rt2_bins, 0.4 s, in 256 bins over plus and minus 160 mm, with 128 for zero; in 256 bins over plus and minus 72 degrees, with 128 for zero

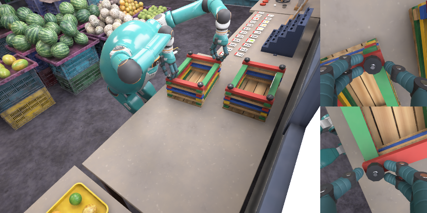R 326 -148 953, 0 0 -100, 92 -39 0, 33, tips 0 -25 146, 12 25 147, -12 24 146. L 527 106 952, 0 1 -100, 89 -46 0, 33, tips 0 26 146, 12 -25 147, -12 -24 146. Base. Camera 745 -940 1585, -39 61 -69, 89 45 -10

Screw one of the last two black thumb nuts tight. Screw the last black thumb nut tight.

0 129 127 128 128 128 207 189 128 128 128 128 128 128 128 128 128 128 129 128 128 128 197 188 128 128 128 128 128 128 128 128 128 128 128 128
